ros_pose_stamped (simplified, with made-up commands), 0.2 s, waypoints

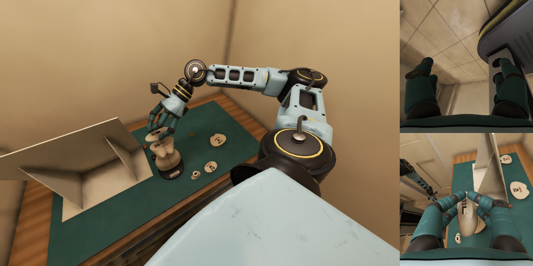R 412 -158 1144, 10 79 -60, 95 -26 -19, 0, tips 19 -8 130, 19 9 130, -19 27 131, -19 -25 131. L -79 289 505, -42 -12 -90, 62 -76 -19, 112, tips 19 66 131, 19 -66 131, -19 -66 131, -19 66 131. Base. Head -46 50. Camera 105 -56 1478, 44 -46 -77, -72 -70 0
right_pose: {position: {x: 0.4121, y: -0.1584, z: 1.1443}, orientation: {x: -0.737, y: -0.509, z: -0.295, w: 0.333}}
right_gripper: {position: 0.0004}
right_thumb: {thumb_x: 0.0185, thumb_y: -0.0077, thumb_z: 0.1299}
right_index: {index_x: 0.0186, index_y: 0.0089, index_z: 0.1296}
right_middle: {middle_x: -0.0186, middle_y: 0.0268, middle_z: 0.1310}
right_ring: {ring_x: -0.0186, ring_y: -0.0247, ring_z: 0.1311}
left_pose: {position: {x: -0.0786, y: 0.2887, z: 0.5050}, orientation: {x: -0.911, y: -0.347, z: 0.223, w: 0.018}}
left_gripper: {position: 0.1117}
left_thumb: {thumb_x: 0.0186, thumb_y: 0.0661, thumb_z: 0.1310}
left_index: {index_x: 0.0186, index_y: -0.0661, index_z: 0.1310}
left_middle: {middle_x: -0.0186, middle_y: -0.0661, middle_z: 0.1310}
left_ring: {ring_x: -0.0186, ring_y: 0.0661, ring_z: 0.1310}
base: {forward: 0.0000, left: 0.0000, turn_left: 0.000}
head: {pan: -0.797, tilt: 0.880}

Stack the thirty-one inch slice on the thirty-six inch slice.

right_pose: {position: {x: 0.4123, y: -0.1582, z: 1.1378}, orientation: {x: -0.737, y: -0.509, z: -0.295, w: 0.333}}
right_gripper: {position: 0.0002}
right_thumb: {thumb_x: 0.0185, thumb_y: -0.0076, thumb_z: 0.1299}
right_index: {index_x: 0.0186, index_y: 0.0092, index_z: 0.1290}
right_middle: {middle_x: -0.0186, middle_y: 0.0217, middle_z: 0.1301}
right_ring: {ring_x: -0.0186, ring_y: -0.0189, ring_z: 0.1300}
left_pose: {position: {x: -0.0785, y: 0.2888, z: 0.5050}, orientation: {x: -0.911, y: -0.347, z: 0.224, w: 0.017}}
base: {forward: -0.0001, left: -0.0002, turn_left: -0.001}
